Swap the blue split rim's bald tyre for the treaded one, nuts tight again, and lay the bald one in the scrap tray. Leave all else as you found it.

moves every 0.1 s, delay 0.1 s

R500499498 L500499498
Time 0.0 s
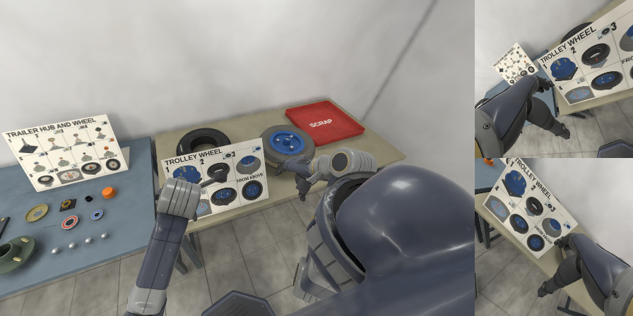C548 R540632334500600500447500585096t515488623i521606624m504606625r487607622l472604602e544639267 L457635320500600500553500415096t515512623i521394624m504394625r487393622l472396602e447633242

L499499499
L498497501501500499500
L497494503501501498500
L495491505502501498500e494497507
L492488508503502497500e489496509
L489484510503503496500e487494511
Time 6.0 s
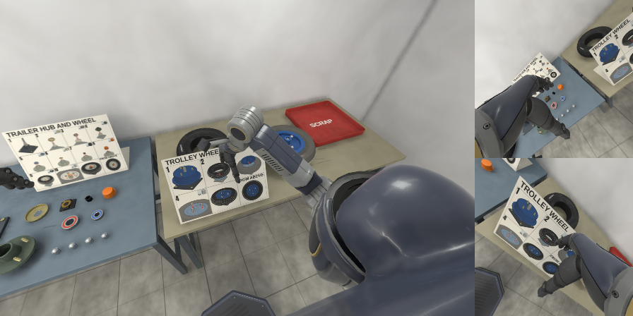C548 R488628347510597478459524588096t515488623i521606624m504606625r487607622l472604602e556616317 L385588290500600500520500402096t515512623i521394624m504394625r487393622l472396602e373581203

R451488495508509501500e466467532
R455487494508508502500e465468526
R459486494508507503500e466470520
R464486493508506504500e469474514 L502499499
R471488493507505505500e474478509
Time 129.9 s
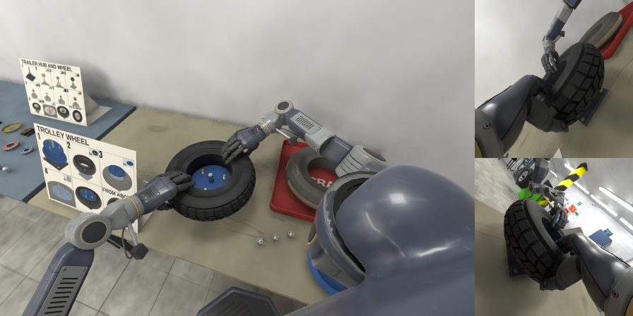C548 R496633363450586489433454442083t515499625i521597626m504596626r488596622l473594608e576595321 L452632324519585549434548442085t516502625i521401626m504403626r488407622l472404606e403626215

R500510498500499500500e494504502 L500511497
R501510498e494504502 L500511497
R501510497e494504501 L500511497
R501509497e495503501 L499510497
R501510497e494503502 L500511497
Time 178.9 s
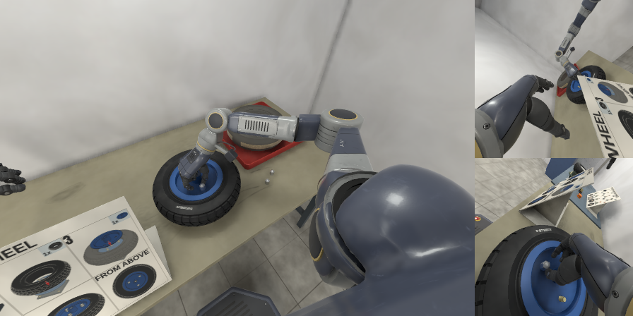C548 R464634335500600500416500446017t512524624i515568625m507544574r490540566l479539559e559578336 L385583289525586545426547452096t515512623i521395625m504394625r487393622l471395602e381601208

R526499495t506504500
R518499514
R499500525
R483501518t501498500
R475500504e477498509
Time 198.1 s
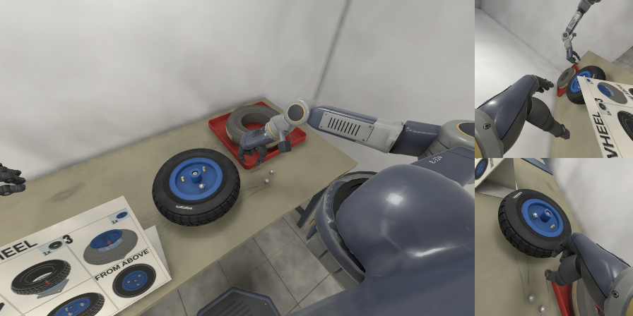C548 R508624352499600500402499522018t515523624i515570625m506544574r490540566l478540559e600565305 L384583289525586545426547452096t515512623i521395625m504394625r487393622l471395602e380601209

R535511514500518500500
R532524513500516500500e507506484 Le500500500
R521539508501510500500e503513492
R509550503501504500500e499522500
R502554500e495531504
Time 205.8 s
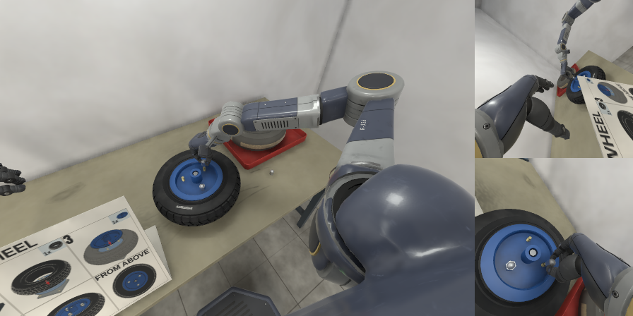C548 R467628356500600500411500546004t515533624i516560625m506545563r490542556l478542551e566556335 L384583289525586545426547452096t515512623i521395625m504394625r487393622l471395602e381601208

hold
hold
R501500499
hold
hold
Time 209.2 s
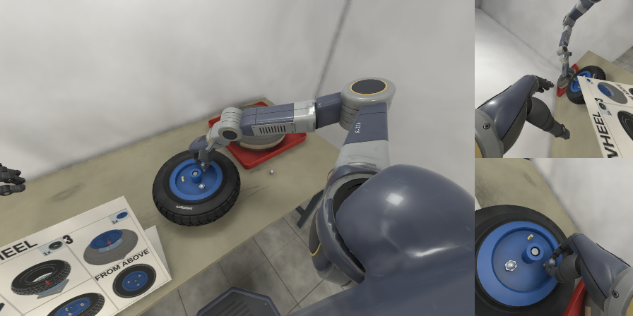C548 R466632356500600500411500546004t516533624i516560625m506545563r490543556l478542551e565559335 L384583289525586545426547452096t515512623i521395625m504394625r487393622l471395602e380601208

R501504499
hold
hold
hold
hold
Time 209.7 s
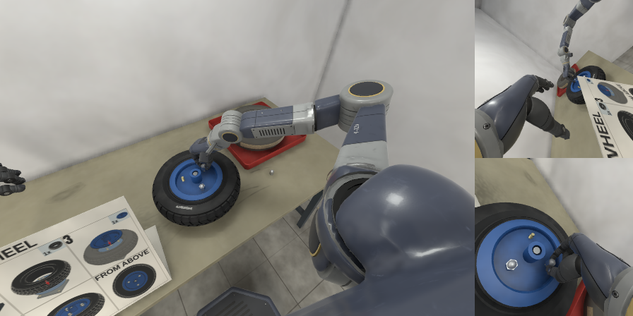C548 R466634356499600500411500546006t515532624i515561626m506545563r490543556l478542551e565561335 L384583289525586545426547452096t515512623i521395625m504394625r487393622l471395602e380601208

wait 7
Rt500509497i501490497
Rt500504499i500496499
Rt500499500i500501500
Rt500498500i500502500
Rt500497500i500503500
Rt500496500i500504500
Rt500495500i500505500m500500503r500499504l500500502
Rm500499506l501498505
Rm500499504r500497504l500499503
Rm500499506r500499505l501498505
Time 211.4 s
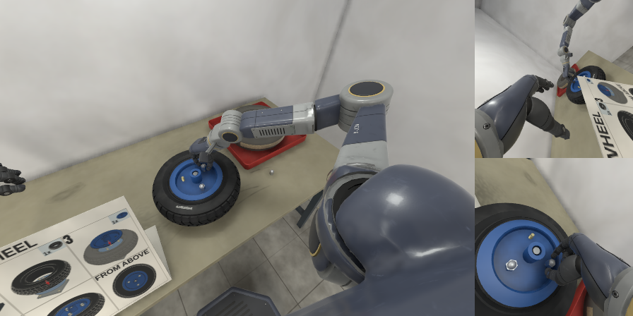C548 R466634356499600500411500546015t515526624i516567625m506544567r490542560l478540554e565560335 L384583289525586545426547452096t515512623i521395625m504394625r487393622l471395602e380601208

Rm500500505r500499505l501499504
R498499493m500500505
R496498486m500500503l500500502
R502498486r500500501l500500501e499494500
R510499491m500500501r500500501e506494497
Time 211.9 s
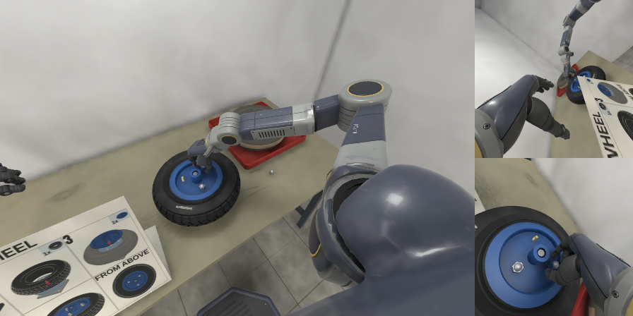C548 R465634353499600500411500546015t515526624i516567626m506544573r490540565l479539559e564561336 L384583289525586545426547452096t515512623i521395625m504394625r487393622l471395602e380601208

R515500506
R515500521
R501500526i499500500
R487501521i499495499
R478500498
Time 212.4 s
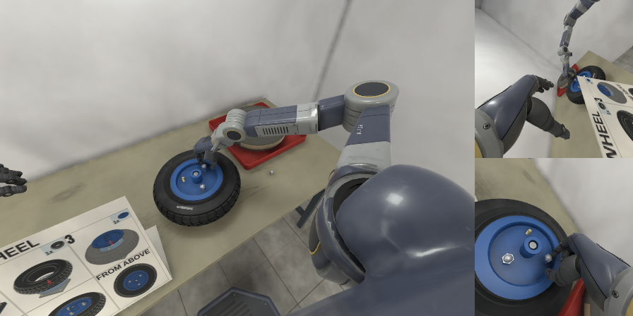C548 R468635359500600500411500546016t515526624i515569626m506544574r490540566l479539559e567560335 L384583289525586545426547452096t515512623i521395625m504394625r487393622l471395602e381601208

R483499480e483496506
R501498474501500500500
R517498479t505505500
R523499500
R518501519t500501500
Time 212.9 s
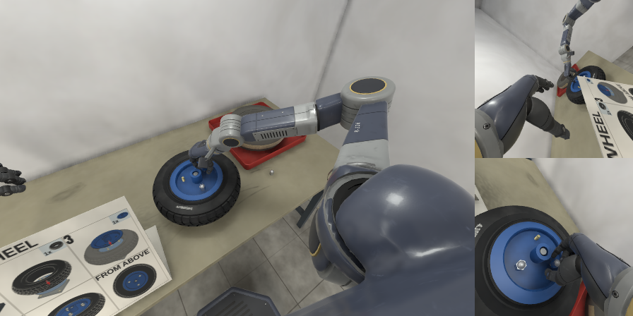C548 R466634352500600501411500546016t515525624i515568625m506544574r490540566l479539560e565559335 L385583289525586545426547452096t515512623i521395625m504394625r487393622l471395602e381601208

R501501525i499499500e493500503
R486501521i499494499e479502509
R478500499e478500509
R484499479
R501498473i500501500
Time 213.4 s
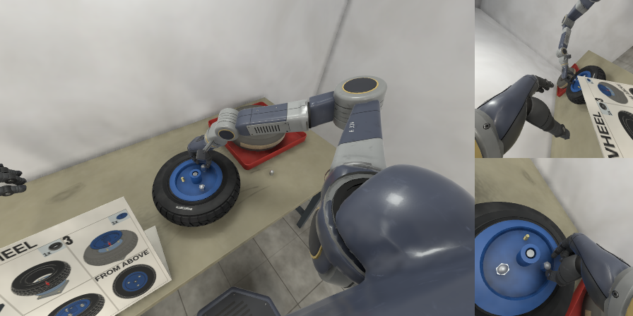C548 R464634358500600501411500546017t511523624i515567625m506544574r490540566l479539560e562559336 L384583289525586545426547452096t515512623i521395625m504394625r487393622l471395602e380601208

R517499479t506505500
R523500501
R518500519t501501500e510497495
R501500525e493500503
R486501520t499499500i499494499e482502508
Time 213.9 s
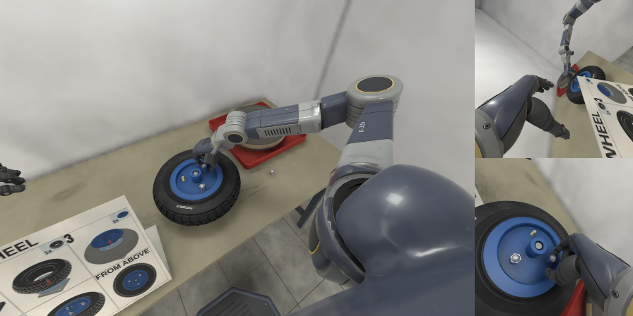C548 R470634357500600501411500546016t516526625i515572626m506544574r490540566l479539560e567557335 L384583289525586545426547452096t515512623i521395625m504394625r487393622l471395602e380601209

R478500498
R483499479
R500498474t502501500
R517498480t506505499
R524499501e518495492
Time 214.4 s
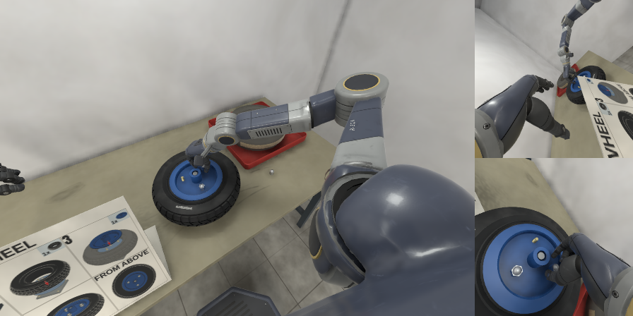C548 R465634353500600500411500546016t514524625i515567625m506544574r490540566l479539560e562557336 L385582289525586545426547452096t515512623i521395625m504394625r487393622l471395602e380600208

R518500519t501501500e511495495
R502501525
R486501520
R478500498t499500500
R483499480e483498506
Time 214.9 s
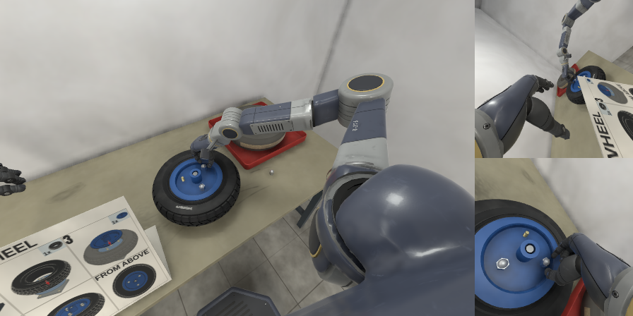C548 R465634360500600500411500546014t516526624i515567625m506544574r490540566l479539560e563557335 L384583289525586545426547452096t515512623i521395625m504394625r487393622l471395602e380601208

R500499474e501493499
R517499479t506505500
R524500500
R518499519t501501500
R501501526
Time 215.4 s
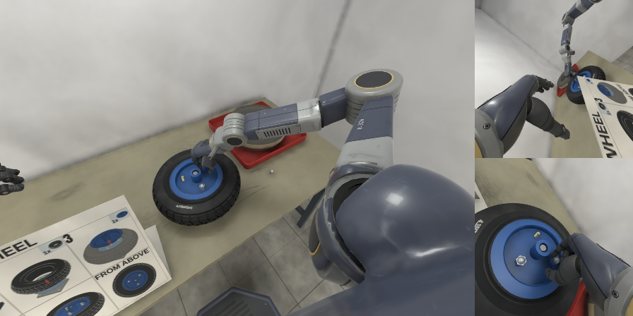C548 R469633354499600500411499545016t516526625i516571626m506544574r490540566l479539560e566555335 L384582289525586545426547452096t515512623i521395625m504394625r487393622l471395602e380600209

R486501520e480504509
R478500498e478498509
R484499480
R500499473t502501500
R516499479
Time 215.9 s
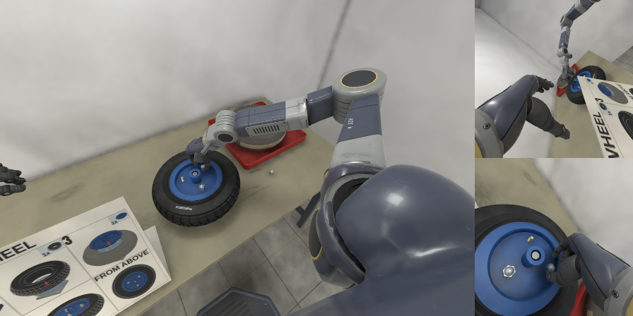C548 R463634355500600500411500545018t512522625i515567625m506544574r490540566l479539560e560555336 L384583289525586545426547452096t515512623i521395625m504394625r487393622l471395602e380601208

R524500501
R520500519e513496494
R513500520
hold
Ri500495500
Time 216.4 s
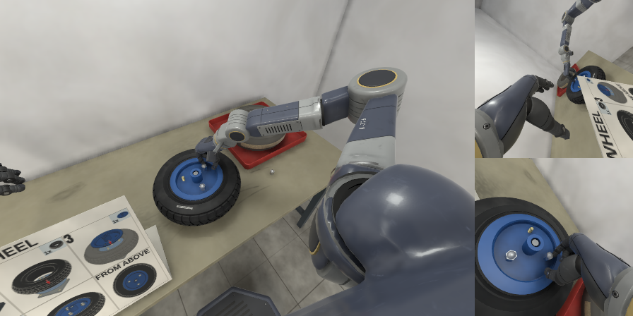C548 R471634357500600500411500545015t517526624i515570625m506544574r490540566l479539560e567554334 L384583289525586545426547452096t515512623i521395625m504394625r487393622l471395602e381601208

Rt497499500
Rt496498500
Rt495497500
R501500501i501498499
R492500506t494497500
R480500510
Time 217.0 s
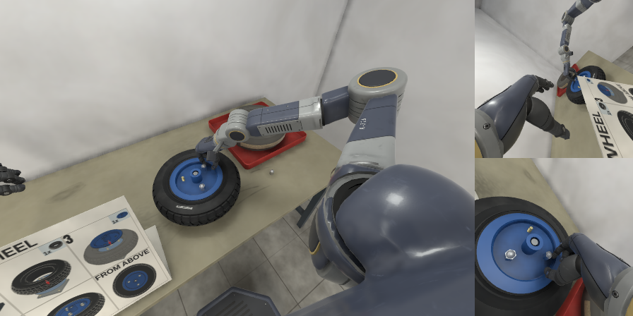C548 R471634358500600500411500546014t518526624i515566625m506544574r490540566l479539560e567554334 L384583289525586545426547452096t515512623i521395625m504394625r487393622l471395602e380601209

R477501499t494498500i500501500
R482500481t498499500i499502500e482498506
R499499475t502501500e498494500
R516498478t508504500e514495494
R524499497t505504500e518496492
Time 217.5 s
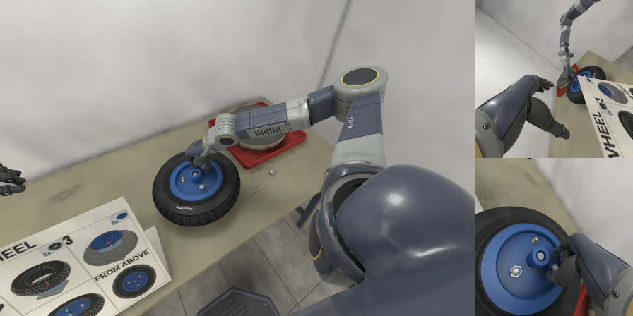C548 R465635353500600500411500546017t512524624i515567625m506544574r490540566l479539560e560554336 L385583289525586545426547452096t515512623i521395625m504394625r487393622l471395602e381601208

R520500517
R503501526t500501500i500499500
R487501522i500494499
R478500500i500497500e477502509
R482499481e481497506
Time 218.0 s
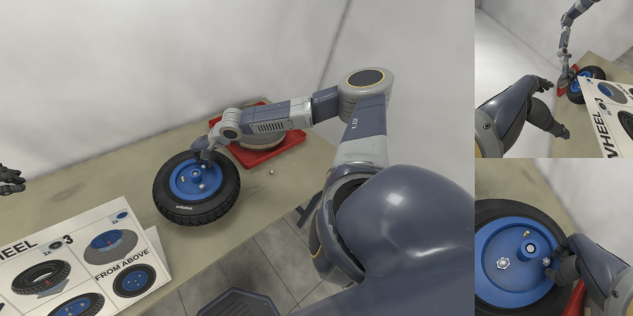C548 R467635360500600500411500546014t515526624i515568625m506544574r490540566l479539560e562555336 L384583289525586545426547452096t515512623i521395625m504394625r487393622l471395602e380601208

R499499474e497496500
R516499478t506505500i500501500e514495494
R523499498t503503500i500501500
R519500518t501501500
R503501525i500499500
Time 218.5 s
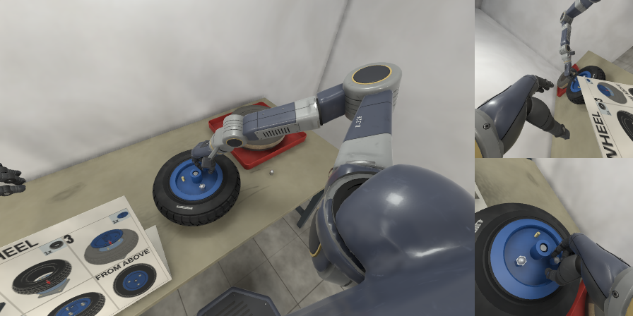C548 R469634354499600500411499545016t515526624i516571626m506544574r490540566l479539560e564552335 L384583289525586545426547452096t515512623i521395625m504394625r487393622l471395602e380601209

R487501522i499494499
R478499500t499499500e479499508
R482499481
R498499474
R516499478t506505500
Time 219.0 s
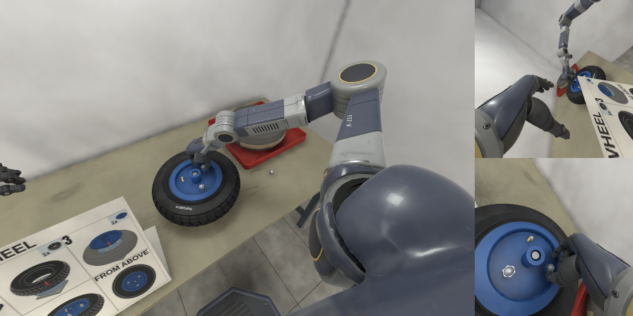C548 R463635357500600500411500546019t510521625i515567625m506544574r490540566l479539560e558552336 L384583289525586545426547452096t515512623i521395625m504394625r487393622l471395602e380601208

R524499498t502503500e519494492
R520500518
R503501525
R487501522
R478500501e477502509
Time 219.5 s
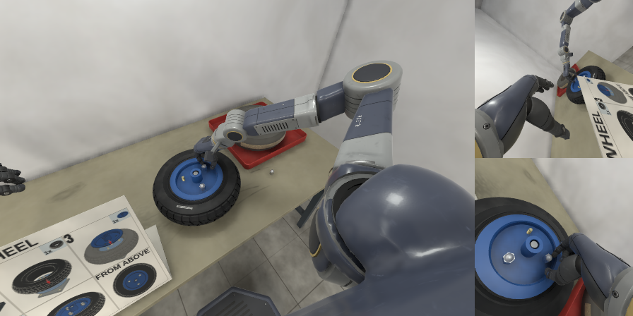C548 R468635359500600500411500546015t516526625i515569625m506544574r490540566l479539560e564551335 L384583289525586545426547452096t515512623i521395625m504394625r487393622l471395602e380601208

R483499482e483494505
R499499474e499494499
R515499477e515495494
R523499498
R519500518
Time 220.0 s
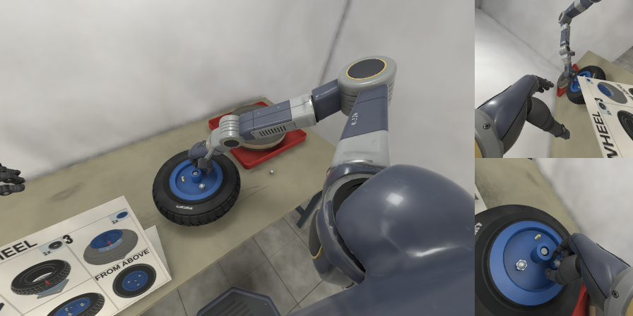C548 R467634352500600501411500546015t515526625i515567625m506544574r490540566l479539560e561550336 L385583289525586545426547452096t515512623i521395625m504394625r487393622l471395602e381601208

R503501525
R487501521e482506508
R479500501e478501508
R483499482e482496505
R498499474e497496500
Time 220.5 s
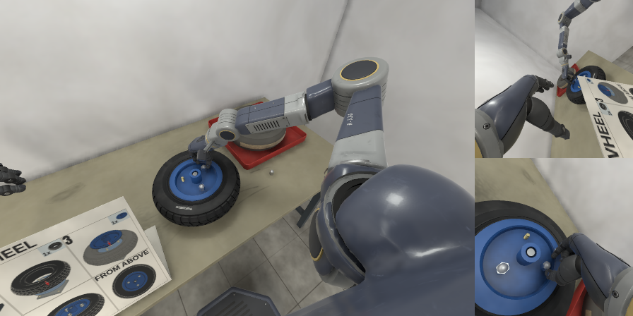C548 R464635358500600501411500546017t512524625i515567625m506544574r490540566l479539560e558550336 L384583289525586545426547452096t515512623i521395625m504394625r487393622l471395602e380601208

R515499477e512497495
R524500498e522506493
R520500518e518513495
R503501525
R487501521
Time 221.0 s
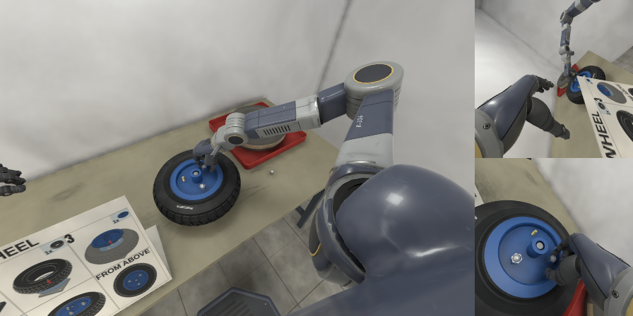C548 R470635357500600501411499546017t515526625i515572626m506544574r490540566l479539560e565552335 L384583289525586545426547452096t515512623i521395625m504394625r487393622l471395602e381601209

R479500501
R482499482e484496505
R498499474e497494500
R515499477e515494494
R524499498
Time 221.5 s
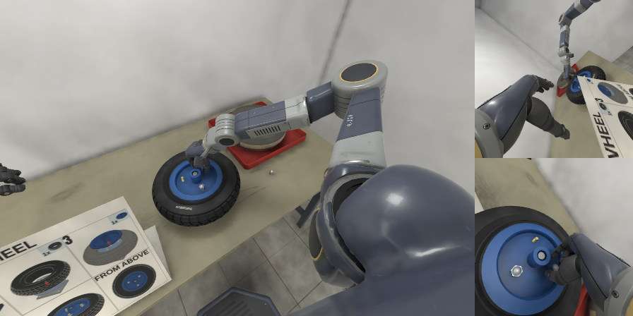C548 R464635353500600501411500545016t514525625i515567625m506544574r490540566l479539560e559552337 L385583289525586545426547452096t515512623i521395625m504394625r487393622l471395602e380601208

R521500517
R514500520
R509501512
Ri500494500
Rt496497500
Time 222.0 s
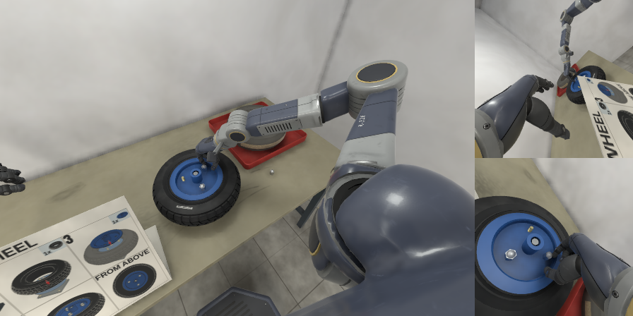C548 R471635357500600500411499546013t519528624i515569625m507544574r490540566l479539560e566551334 L384583289525586545426547452096t515512623i521395625m504394625r487393622l471395602e380601208

Rt495497500
Rt494496500i501499499
Rt493495500
R496501503
R485500509t492495501e482503508
R478500506t492497500e478501509
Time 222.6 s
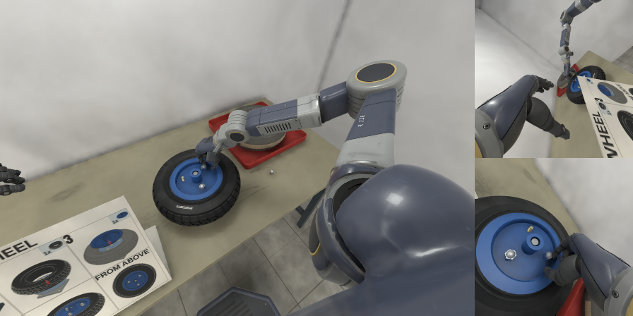C548 R470635358500600500411500546015t518526624i515567625m506544574r490540566l479539560e565551335 L384583289525586545426547452096t515512623i521395625m504394625r487393622l471395602e380601209

R479501489t494498500i500501500
R491500477t500501500
R511498476t506504500
R523498489t507506500i499501501e519495492
R522500510t504503500e513496494
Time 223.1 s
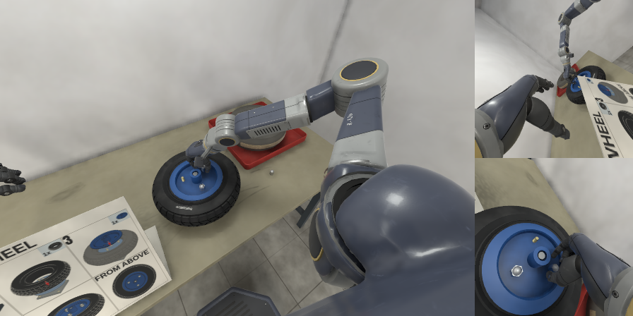C548 R464635353500600500411500545018t510522625i516567625m506544574r490540566l479539560e560551336 L385583289525586545426547452096t515512623i521395625m504394625r487393622l471395602e381601208

R509501523e503498499
R493501525i500494499
R480500509i500495499
R480499488t499499500i500499500
R491499476i499502500
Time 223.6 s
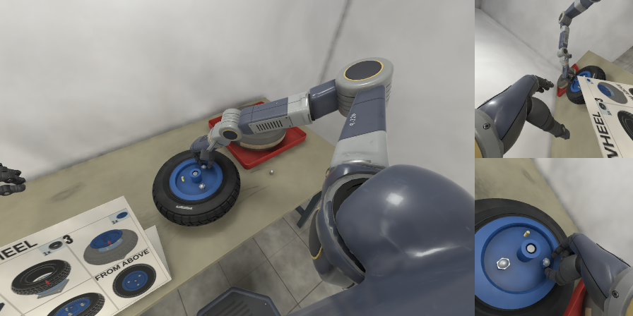C548 R465635360500600500411500546014t515526625i516566625m506544574r490540566l479539560e559551336 L384583289525586545426547452096t515512623i521395625m504394625r487393622l471395602e380601208

R509499475t504504500e508492496
R521499489i500501500e519497493
R522499510e521511494
R513500521
R502501519i500495499
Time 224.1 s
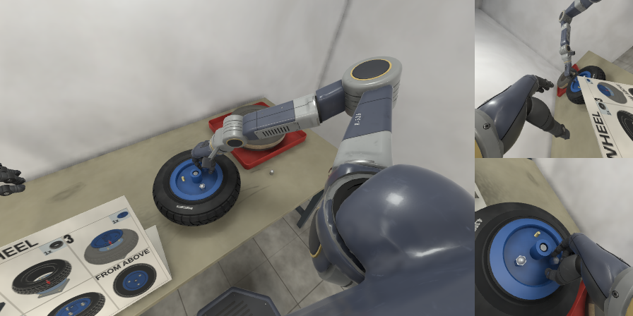C548 R469635354499600501411499545017t515526625i515572626m506544574r490540566l479539560e564551335 L384583289525586545426547452096t515512623i521395625m504394625r487393622l471395602e381601209

R492501506t500499500i500495499
R491500494i500499500
R493499489500495500500
R497499493500485500500
R500499498500477500500e508526500
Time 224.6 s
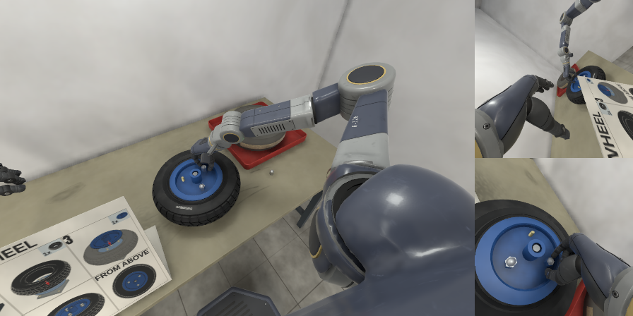C548 R467635356500600500410500543015t515526625i515568626m506544574r490540566l479539560e562553336 L384583289525586545426547452096t515512623i521395625m504394625r487393622l471395602e380601208

R501500500500472500500e511543499
R501500499500470501500
R501499499500480501500
R500499499500492500500
hold
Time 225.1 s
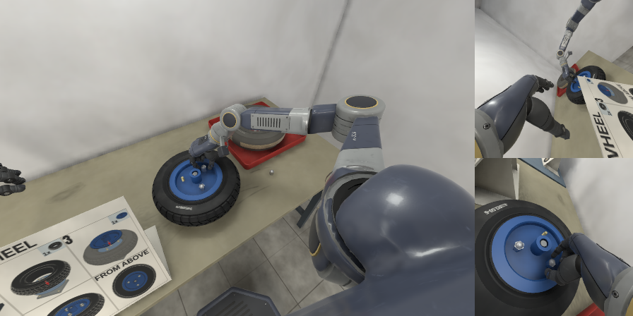C548 R466635356499600500400499500015t515525625i515568626m506544574r490540566l479539560e565569335 L384583289525586545426547452096t515512623i521395625m504394625r487393622l471395602e380601208

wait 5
R501499499
hold
hold
hold
hold
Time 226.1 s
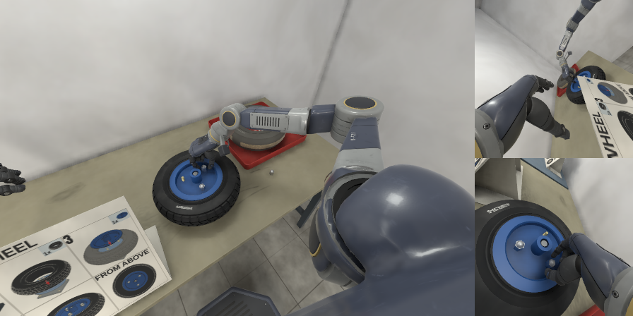C548 R466635356500600500400500499015t515525625i515568626m506544574r490540566l479539560e565569335 L384583289525586545426547452096t515512623i521395625m504394625r487393622l471395602e380601208

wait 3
Rt500505500i500496500
Rt500506500i500494500
Rt500506500i500494500
Rt500505500i500494500
Rt501513496i502487496m500500499r500500499l500500499
Rt503528489i505473488m500500497r500500497l501500497
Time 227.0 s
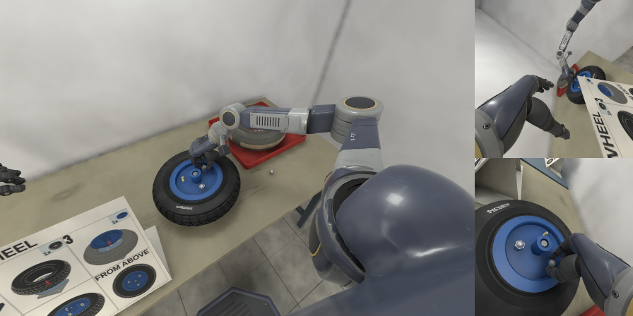C548 R466635356500600500400500499006t515532625i515562626m506544574r490540566l479539560e565569335 L384583289525586545426547452096t515512623i521395625m504394625r487393622l471395602e380601208

R501500499500501500500t503529487i505472486
R501499499500509500500t502525490i504475489m500500497r500500497
R501499499501519500500i504476490m500500497r500500497l501500497e499476500
R501499499501524500500t502523491i502477490m500500497
R501499498500525500500t503521492i500479491m500500497r500500497
